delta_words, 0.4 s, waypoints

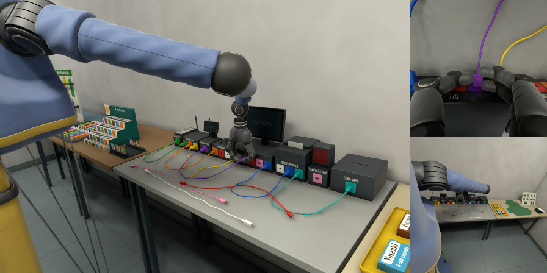R 120 534 1228, -3 99 11, -72 -10 69, 10, tips 0 -20 159, 15 8 160, -15 16 160. Base. Camera 570, -3 31 95, 100 9 0

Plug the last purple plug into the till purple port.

R left 1 tipaway 0 open 17t500495501i500516500m500509500 B500500500
